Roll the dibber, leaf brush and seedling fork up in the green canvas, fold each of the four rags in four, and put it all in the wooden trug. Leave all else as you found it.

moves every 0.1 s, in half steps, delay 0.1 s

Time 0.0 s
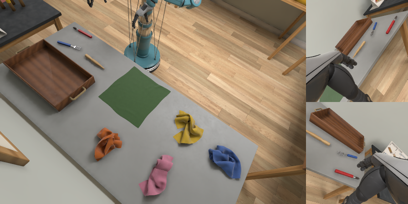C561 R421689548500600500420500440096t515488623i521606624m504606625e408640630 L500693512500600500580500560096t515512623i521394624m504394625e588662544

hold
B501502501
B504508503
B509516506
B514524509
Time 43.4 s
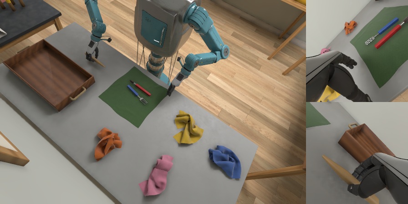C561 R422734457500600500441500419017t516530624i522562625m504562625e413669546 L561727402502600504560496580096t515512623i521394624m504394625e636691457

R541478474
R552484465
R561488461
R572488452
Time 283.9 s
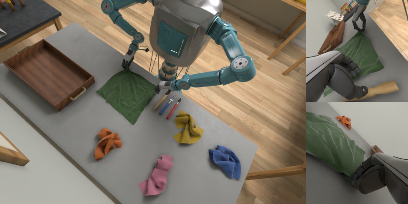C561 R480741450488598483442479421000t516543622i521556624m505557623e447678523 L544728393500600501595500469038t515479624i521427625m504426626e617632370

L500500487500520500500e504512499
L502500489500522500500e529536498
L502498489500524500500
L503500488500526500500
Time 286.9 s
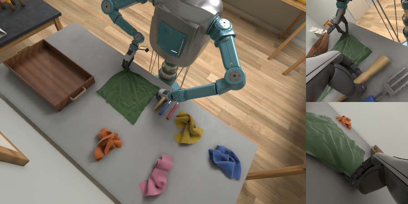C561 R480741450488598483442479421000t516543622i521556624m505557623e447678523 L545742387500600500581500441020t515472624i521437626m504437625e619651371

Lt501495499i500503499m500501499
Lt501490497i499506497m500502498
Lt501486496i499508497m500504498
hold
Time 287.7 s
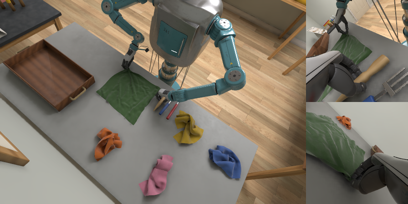C561 R480741450488598483442479421000t516543622i521556624m505557623e447678523 L545742387500600500581500441017t515470624i521438626m504438625e619651371

L499476498
L496454498
L492452499500496500500
L490466500500492500500
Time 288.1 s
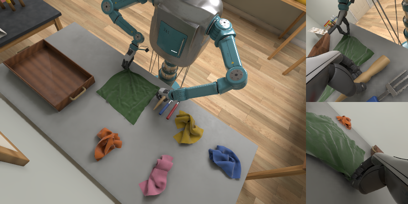C561 R480741450488598483442479421000t516543622i521556624m505557623e447678523 L544737387500600500581500441017t515471624i521439626m504438625e620649371

L489480498500484500500
L487488500500478500500e497488500
L484494502500474500500e494490499
L478494504500472500500e486490498
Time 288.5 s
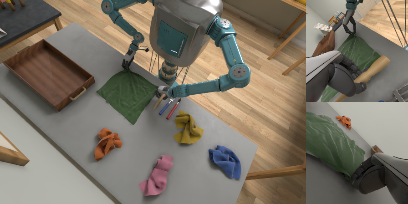C561 R480741450488598483442479421000t516543622i521556624m505557623e447678523 L542732387500600500587500450017t515471624i521439626m504438625e621644370

L474494505500470500500e480488497
L472494509500470500500e483494498
L468494511500468500500e487514500
L464496512500466500500e496534501
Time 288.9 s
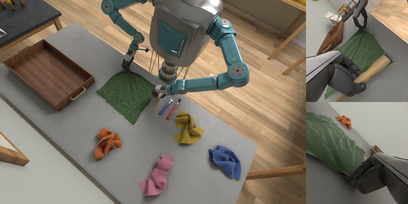C561 R480741450488598483442479421000t516543622i521556624m505557623e447678523 L537731388500600500595500469017t515471624i521439626m504438625e617642370

L460494510500464500500
L458496511500464500500
L455496514500462500500
L452496516498462501500
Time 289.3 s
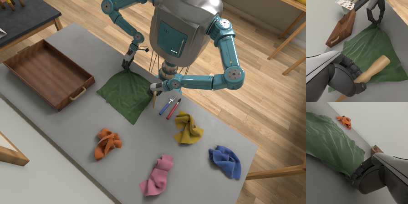C561 R481741450488598483442479421000t516543622i521556624m505557623e447678523 L529730390501600500600499493017t515471624i521439626m504438625e615650370

L452496516498462501500
L453498518500464503500
L452498519501464502500
L453498520500464500500
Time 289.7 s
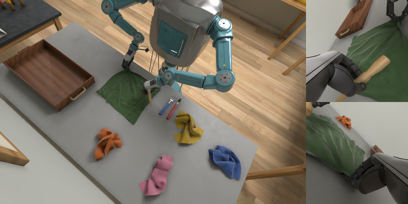C561 R480741450488598483442479421000t516543622i521556624m505557623e447678523 L519730394500600500598500520017t515471624i521439626m504438625e607659372

L454498519498464501500t500488497i499509497
L456500518498466501500e440522517
L459500518500468500500
L462500519500468500500
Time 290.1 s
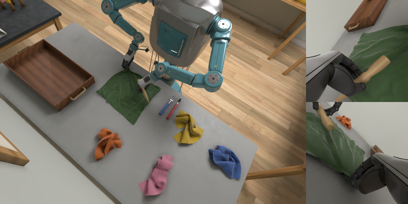C561 R480741450488598483442479421000t516543622i521556624m505557623e447678523 L509730397500600500590500544017t515471624i521439626m504438625e595665375

L463506518500470500500
L465514516498472501500
L466520518498472501500
L469522518500474500500
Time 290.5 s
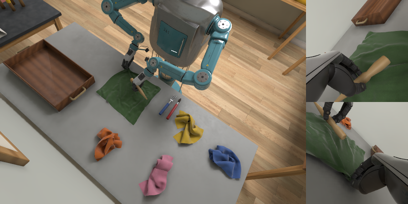C561 R480741450488598483442479421000t516543622i521556624m505557623e447678523 L502731401500600500578500563017t514471624i521439626m504438625e584669380

L469522516500476500500
L471522514500478500500e457514532
L474520515500480500500
L480518513498482501500
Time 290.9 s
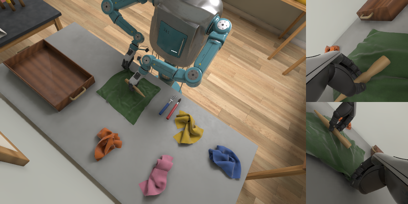C561 R480741450488598483442479421000t516543622i521556624m505557623e447678523 L495736404500600500566500576017t514471624i521439626m504438625e575674387

L486512508
L494504502500496500500
L500500500
hold
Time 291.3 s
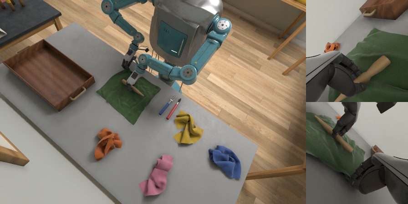C561 R480741450488598483442479421000t516543622i521556624m505557623e447678523 L492738406500600500559500581017t514471624i521439626m504438625e570676391

hold
hold
L500504500
L500506500
L500510500
